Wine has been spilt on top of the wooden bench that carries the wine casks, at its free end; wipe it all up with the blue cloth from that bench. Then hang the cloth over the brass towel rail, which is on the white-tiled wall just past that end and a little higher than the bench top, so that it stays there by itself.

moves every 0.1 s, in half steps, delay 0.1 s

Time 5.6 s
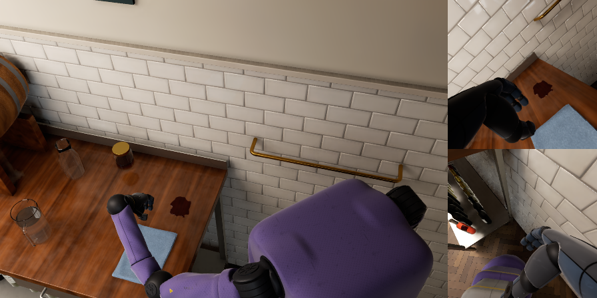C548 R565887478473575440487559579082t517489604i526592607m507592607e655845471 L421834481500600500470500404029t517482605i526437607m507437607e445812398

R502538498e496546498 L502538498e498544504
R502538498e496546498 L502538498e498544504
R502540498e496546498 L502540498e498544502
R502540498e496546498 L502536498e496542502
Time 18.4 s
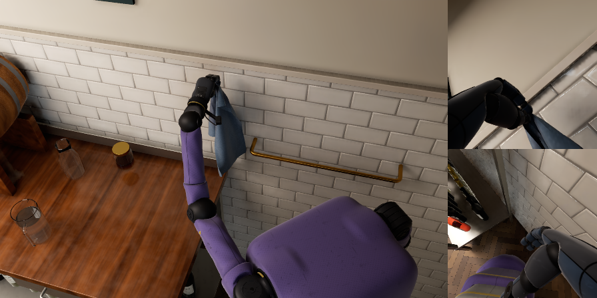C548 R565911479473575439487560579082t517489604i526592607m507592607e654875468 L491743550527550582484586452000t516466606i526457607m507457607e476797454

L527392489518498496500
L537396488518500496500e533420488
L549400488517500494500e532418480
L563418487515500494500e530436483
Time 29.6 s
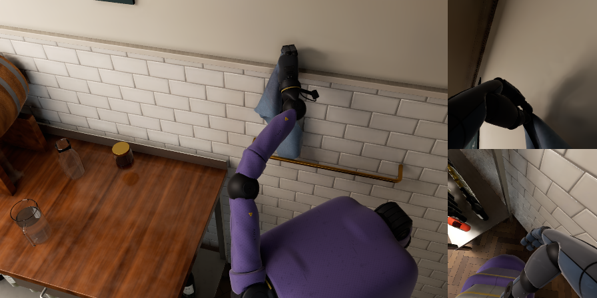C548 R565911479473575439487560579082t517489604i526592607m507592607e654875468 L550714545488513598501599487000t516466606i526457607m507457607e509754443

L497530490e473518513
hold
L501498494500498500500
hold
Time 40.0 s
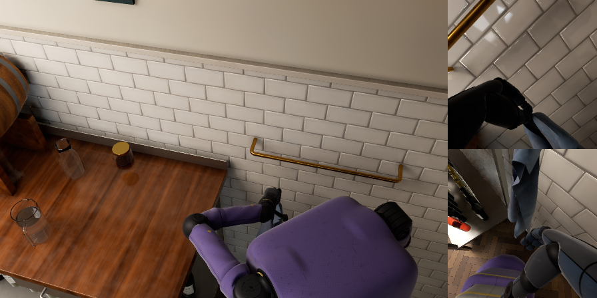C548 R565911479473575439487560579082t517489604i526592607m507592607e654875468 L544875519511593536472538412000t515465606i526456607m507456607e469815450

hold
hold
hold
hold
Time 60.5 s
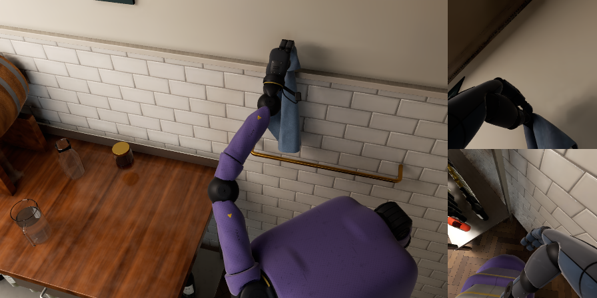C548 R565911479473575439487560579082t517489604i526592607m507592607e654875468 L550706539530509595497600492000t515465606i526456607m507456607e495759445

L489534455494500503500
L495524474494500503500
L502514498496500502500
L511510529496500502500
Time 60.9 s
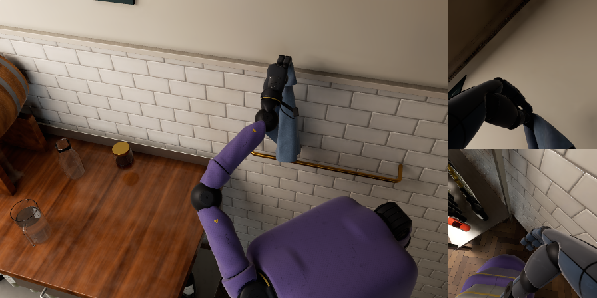C548 R565911479473575440487559579082t517489604i526592607m507592607e654875468 L548713532530512595496599488000t515465606i526456607m507456607e482760441

L523508564494500503500
L524508570e572504532
L517508542496502500500
L503518510496500500500
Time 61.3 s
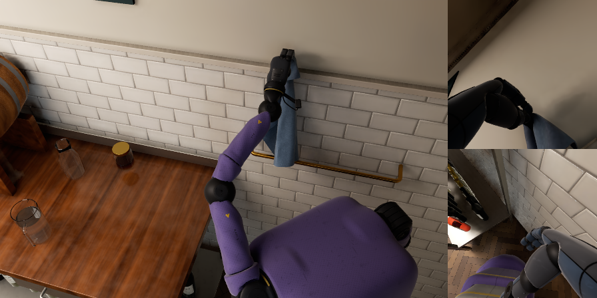C548 R565911479473575439487560579082t517489604i526592607m507592607e654875468 L552716545530516594495599485000t515465606i526456607m507456607e492762446

L495546492496500500500
L492576485494500503500
L491594477492500503500
L493600473492500503500
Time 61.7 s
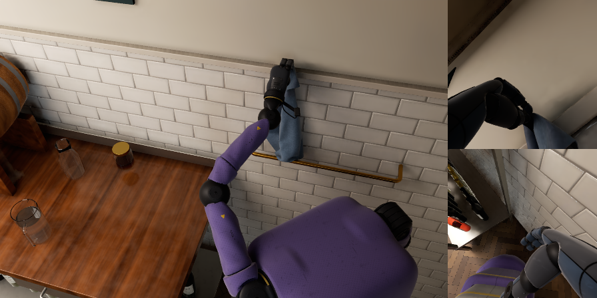C548 R565911479473575439487560579082t517489604i526592607m507592607e654875468 L552728543530520593493598481000t515465606i526456607m507456607e488766447

L496602480492500503500
L499594492492500503500e471544509
L500582500492500503500e481538508
L502558500e489530507
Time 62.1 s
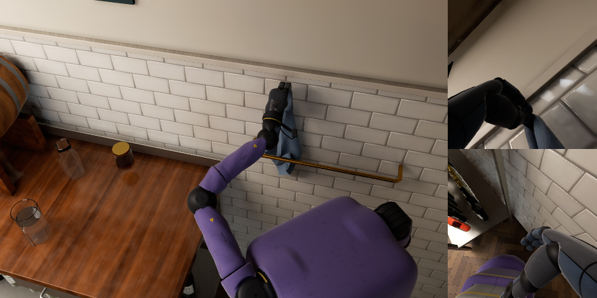C548 R565911479473575440487560579082t517489604i526592607m507592607e654875468 L551749541529526592492597476000t515465606i526456607m507456607e478776449

L500528498
hold
hold
hold
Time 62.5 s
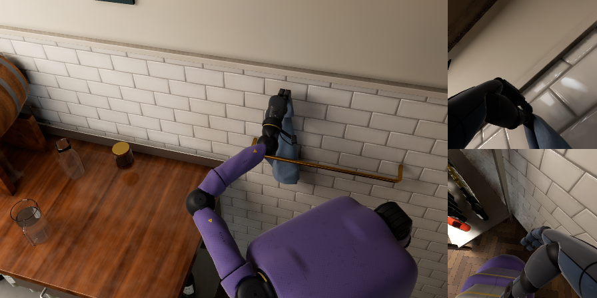C548 R565911479473575439487560579082t517489604i526592607m507592607e654875468 L551755541529527592491596474000t515465606i526456607m507456607e476780449

hold
hold
hold
hold
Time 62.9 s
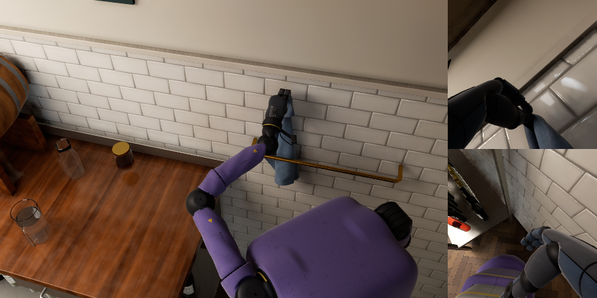C548 R565911479473575439487560579082t517489604i526592607m507592607e654875468 L551755541529527592491596474000t515465606i526456607m507456607e476780449

hold
hold
hold
hold
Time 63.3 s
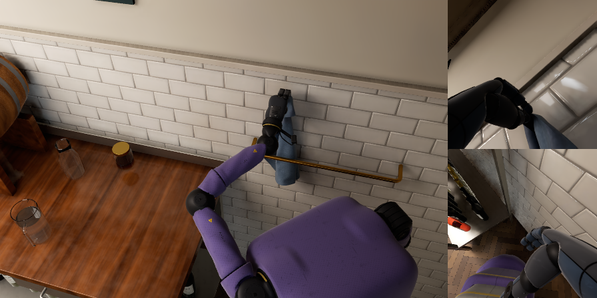C548 R565911479473575439487560579082t517489604i526592607m507592607e654875468 L551755541529527592491596474000t515465606i526456607m507456607e476780449

hold
hold
hold
hold
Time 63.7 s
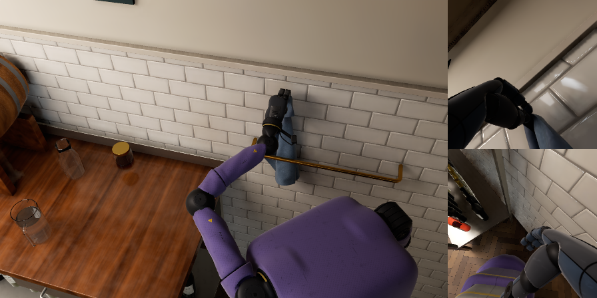C548 R565911479473575439487560579082t517489604i526592607m507592607e654875468 L551755541529527592491596474000t515465606i526456607m507456607e476780449

hold
hold
hold
hold
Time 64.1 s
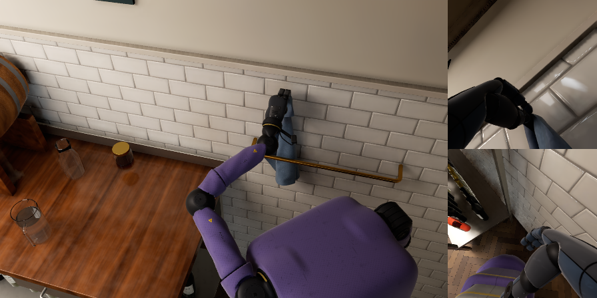C548 R565911479473575439487560579082t517489604i526592607m507592607e654875468 L551755541529527592491596474000t515465606i526456607m507456607e476780449

hold
hold
hold
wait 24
L500538496490500503500
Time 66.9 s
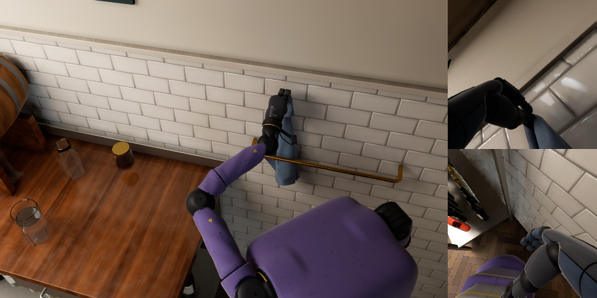C548 R565911479473575439487560579082t517489604i526592607m507592607e654875468 L551755541529527592491596474000t515465606i526456607m507456607e476780449

L499580494481500506500
L497598494477500507500e486514498
L497598492477500507500e488512497
L499594490477500507500e490514499
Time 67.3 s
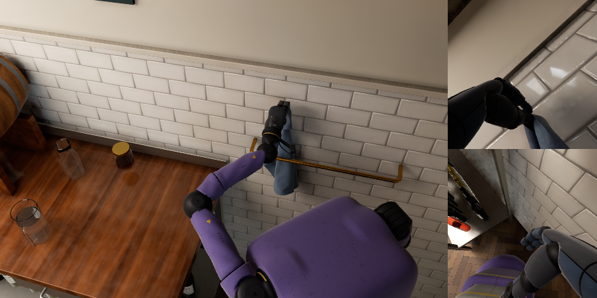C548 R565911479473575439487560579082t517489604i526592607m507592607e654875468 L550772541528540587488592462000t515465606i526456607m507456607e474782449

L498596486477500509500e490514499
L494584479475500509500
L491572471471500509500
L490556463467500510500
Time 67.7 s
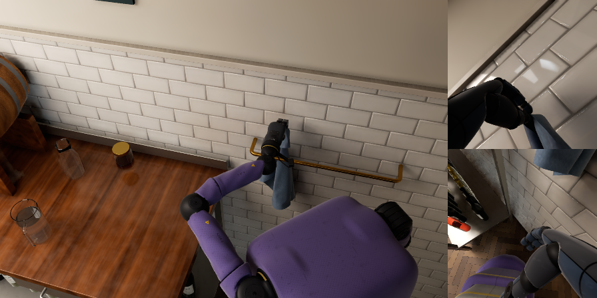C548 R565911479473575439487560579082t517489604i526592607m507592607e654875468 L549792537525557578483582446000t515465606i526456607m507456607e471784448

L489546459463500512500e497446474
L487538453463500512500e500434468
L487536451463500512500
L487538455463500512500
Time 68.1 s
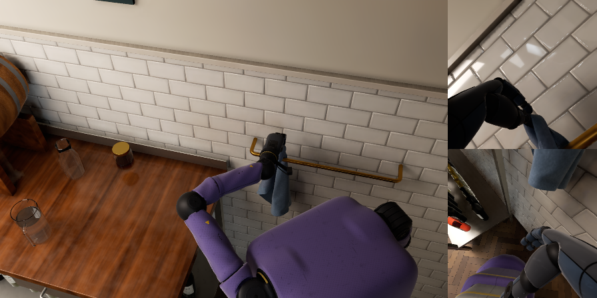C548 R565911479473575439487560579082t517489604i526592607m507592607e654875468 L547803529519577561476564427000t515465606i526456607m507456607e470775443

L487544459465500510500
L490554465471500509500
L491568471479500506500e500506504
L494582481488500503500e494534519
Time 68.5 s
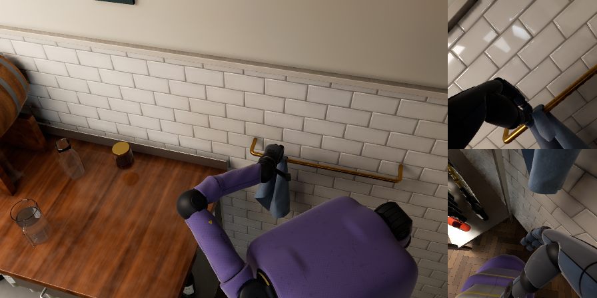C548 R565911479473575439487560579082t517489604i526592607m507592607e654875468 L544815521513590541473543414000t515465606i526456607m507456607e471767439

L497592490e487558528
L500596496498500500500e491566531
L500598496e493570529
L500594496498500502500e493578527
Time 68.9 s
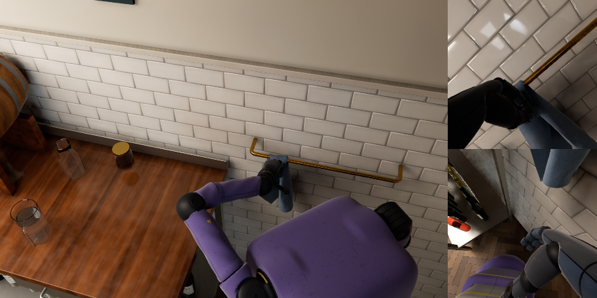C548 R565911479473575439487560579082t517489604i526592607m507592607e654875468 L543835519512592538472540412000t515465606i526456608m507456608e470777444

Re498500500 L500594496e494580523
L498594498498500500500e500576520
L498592498498500500500e502574516
L498580498e503568512
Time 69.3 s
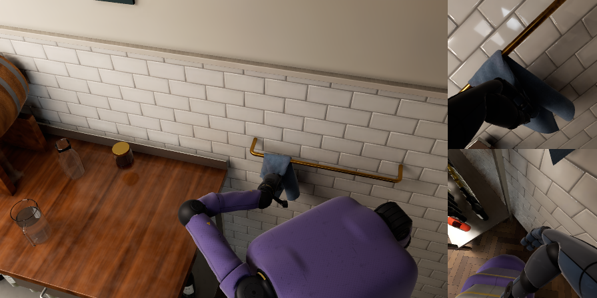C548 R565911479473575440487559579082t517489604i526592607m507592607e654875468 L543856519511592536472538412000t515465606i526456607m507456608e469793449

L500564498
L500552498
L500544496
L500524498
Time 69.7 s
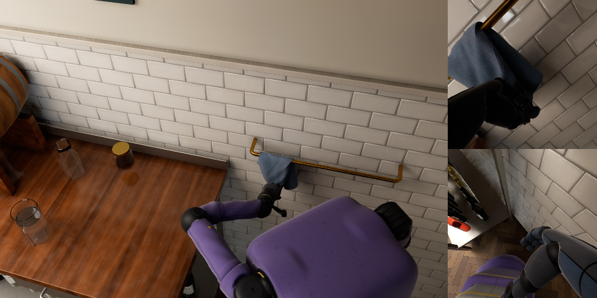C548 R565911479473575440487560579082t517489604i526592607m507592607e654875468 L543870519511593536472538412000t515465606i526456607m507456608e469806451

hold
hold
hold
hold
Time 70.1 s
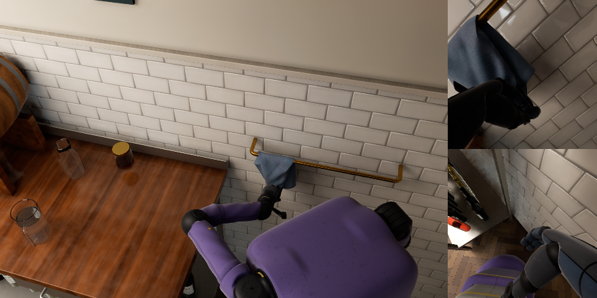C548 R565911479473575439487560579082t517489604i526592607m507592607e654875468 L543872519511593536472538412000t515465606i526456607m507456607e469809451

hold
hold
hold
hold
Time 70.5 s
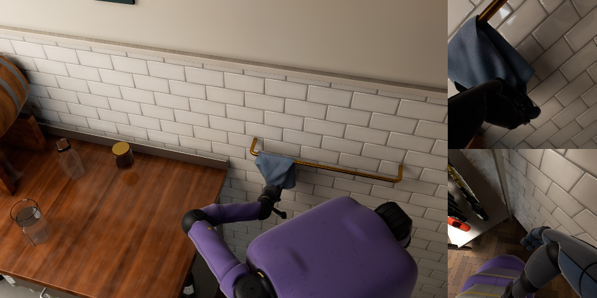C548 R565911479473575439487560579082t517489604i526592607m507592607e654875468 L543872519511593536472538412000t515465606i526456607m507456607e469809451

hold
hold
hold
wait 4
Lt505472487i500518488m500511494
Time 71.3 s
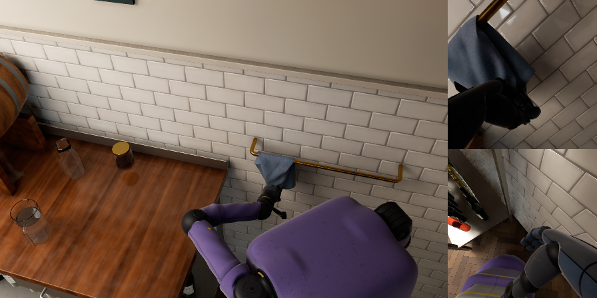C548 R565911479473575439487560579082t517489604i526592607m507592607e654875468 L543872519511593536472538412000t515465606i526456607m507456607e469809451

Lt503487495i500505495m500498499
Lt501514501i500481500m500482501
Lt502527501i500471500m500465500
Lt501537500i500467499m500469499
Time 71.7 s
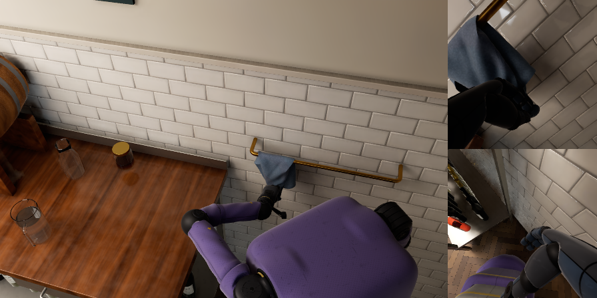C548 R565911479473575439487560579082t517489604i526592607m507592607e654875468 L543872519511593536472538412006t517468606i526447608m507447608e469809451

Lt500526498i500480498m500481498
Lt500513498
hold
Lt500501500
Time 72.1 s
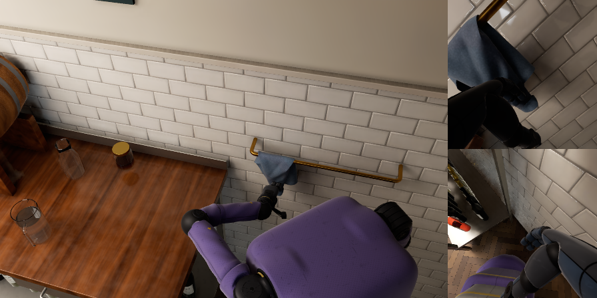C548 R565911479473575439487560579082t517489604i526592607m507592607e654875468 L543872519511593536472538412061t517498606i526421606m507421606e469809451

hold
hold
hold
hold
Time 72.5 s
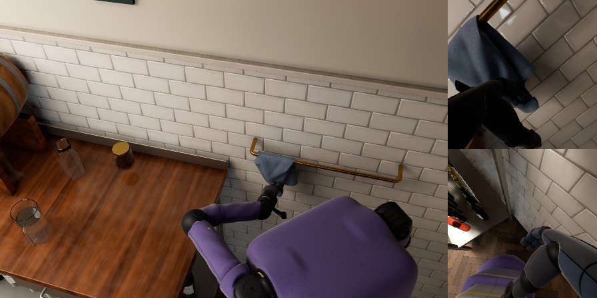C548 R565911479473575439487560579082t517489604i526592607m507592607e654875468 L543872519511593536472538412062t517499606i526421606m507421606e469809451

hold
L495496492
L479494478
L462488466e463482474
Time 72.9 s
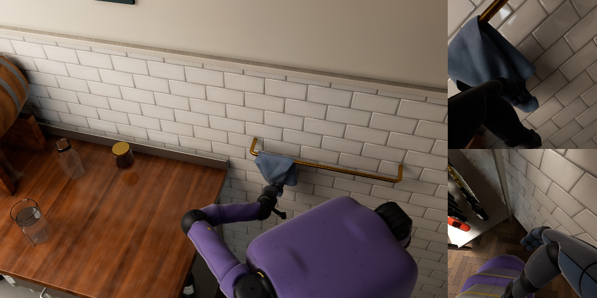C548 R565911479473575439487560579082t517489604i526592607m507592607e654875468 L542871518511593536472538412062t517499606i526421606m507421606e468809450

L446472464498500500500
L436456469494500501500
L431446476492500503500
L428436482492500503500e462422450
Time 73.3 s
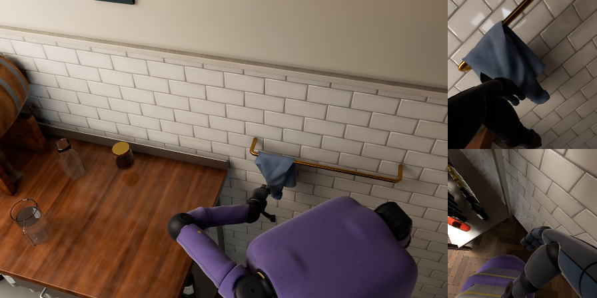C548 R565911479473575439487560579082t517489604i526592607m507592607e654875468 L530865512511593534472536411062t517499606i526421606m507421606e459803443

L426432484492500503500e474412449
L426432484490500501500e480410444
L426432484490500501500e490410443
L434438487492500501500e500416448
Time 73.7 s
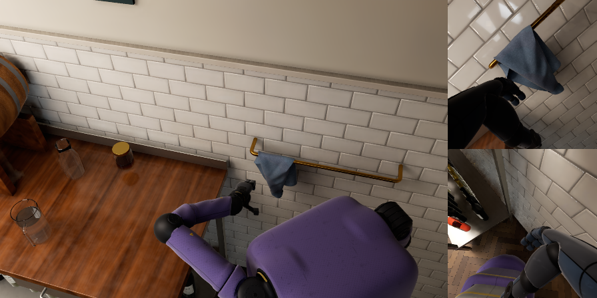C548 R565911479473575439487560579082t517489604i526592607m507592607e654875468 L514852508509596528471529409062t517499606i526421606m507421606e452785431

L461458492e507444469
Le505480491
hold
hold
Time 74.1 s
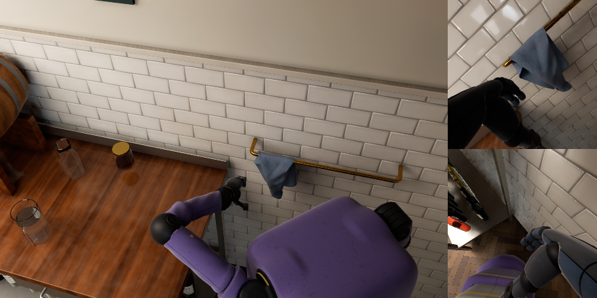C548 R565911479473575440487560579082t517489604i526592607m507592607e654875468 L506845507508596525471527408062t517499606i526421606m507421606e452774424

hold
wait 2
L502500498
hold
hold
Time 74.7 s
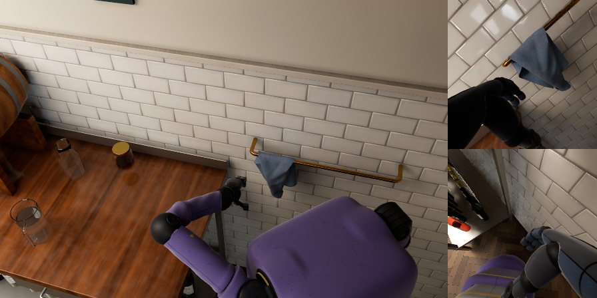C548 R565911479473575440487560579082t517489604i526592607m507592607e654875468 L506846507508596525471526408062t517499606i526421606m507421606e453774424

hold
hold
hold
hold
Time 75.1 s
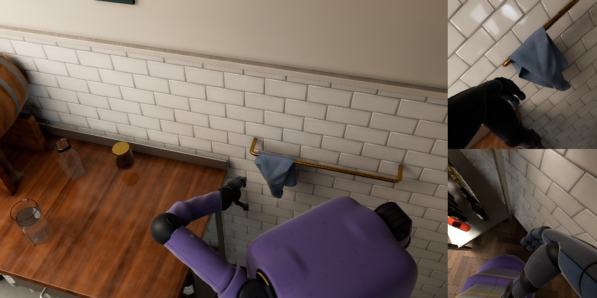C548 R565911479473575440487560579082t517489604i526592607m507592607e654875468 L506845507508596525471526408062t517499606i526421606m507421606e452774424

hold
hold
hold
